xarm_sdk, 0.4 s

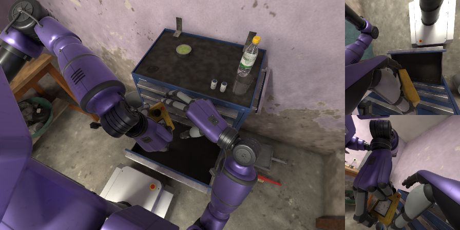R 550 -224 986, 12 74 -67, 39 58 71, 168, tips 26 -19 216, 41 182 218, 11 183 219, -17 70 116, -37 68 105. L 502 -136 940, 75 25 -62, 40 57 71, 160, tips 26 13 218, 42 -174 219, 11 -172 219, -17 -75 98, -39 -74 89. Camera 207 -408 1667, 44 25 -86, 41 -91 -6
right.set_servo_cartesian([550.1, -224.1, 986.3, 133.1, -12.7, 159.0])
right.set_gripper_position(850)
right.move_thumb(26.3, -18.8, 216.1)
right.move_index(41.0, 182.3, 218.3)
right.move_middle(10.9, 183.1, 219.3)
right.move_ring(-17.5, 70.0, 115.9)
right.move_little(-37.2, 68.2, 104.7)
left.set_servo_cartesian([502.1, -135.6, 940.2, 130.9, 19.2, 124.3])
left.set_gripper_position(809)
left.move_thumb(25.9, 13.2, 217.7)
left.move_index(42.0, -173.7, 219.3)
left.move_middle(11.3, -172.0, 219.5)
left.move_ring(-17.3, -75.5, 97.9)
left.move_little(-38.8, -73.5, 89.0)

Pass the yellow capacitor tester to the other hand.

right.set_servo_cartesian([556.2, -204.8, 966.5, 133.1, -14.2, 160.9])
right.move_thumb(26.1, -18.5, 216.2)
right.move_index(40.4, 182.3, 218.3)
right.move_middle(10.5, 183.1, 219.3)
right.move_ring(-17.6, 70.1, 115.9)
right.move_little(-36.7, 68.3, 104.2)
left.set_servo_cartesian([501.9, -135.6, 941.5, 130.7, 19.4, 124.2])
left.set_gripper_position(734)
left.move_thumb(25.9, -22.8, 223.7)
left.move_index(41.6, -155.2, 222.5)
left.move_middle(9.8, -148.0, 219.4)
left.move_ring(-17.6, -75.9, 97.5)
left.move_little(-38.0, -73.0, 89.1)
